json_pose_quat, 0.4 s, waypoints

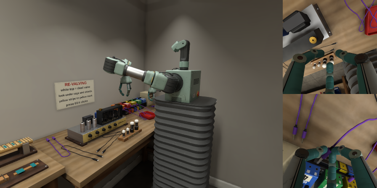R 510 -414 113, 3 0 -100, 3 100 0, 7, tips 0 -15 145, 9 7 144, -1 8 142. L 453 122 265, 0 0 -100, 4 -100 0, 31, tips 0 24 147, 20 -12 146, -20 -12 146. Base. Camera -315 1071 482, 54 -82 -17, -84 -55 1
{"right": {"position": [0.510, -0.414, 0.113], "rotation": [0.016, 0.014, 1.000, 0.001], "gripper": 0.007, "thumb": [0.000, -0.015, 0.145], "index": [0.009, 0.007, 0.144], "middle": [-0.001, 0.008, 0.142]}, "left": {"position": [0.453, 0.122, 0.265], "rotation": [0.001, -1.000, -0.018, 0.002], "gripper": 0.031, "thumb": [0.000, 0.024, 0.147], "index": [0.020, -0.012, 0.146], "middle": [-0.020, -0.012, 0.146]}, "base": [0.000, 0.000, 0.000]}

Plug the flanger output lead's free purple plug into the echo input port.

{"right": {"position": [0.535, -0.406, 0.097], "rotation": [0.015, -0.072, 0.997, 0.003], "gripper": 0.018, "thumb": [0.000, 0.010, 0.130], "index": [-0.017, -0.010, 0.122], "middle": [0.018, -0.011, 0.122]}, "left": {"position": [0.454, 0.122, 0.265], "gripper": 0.032, "index": [0.021, -0.012, 0.147], "middle": [-0.021, -0.012, 0.147]}}
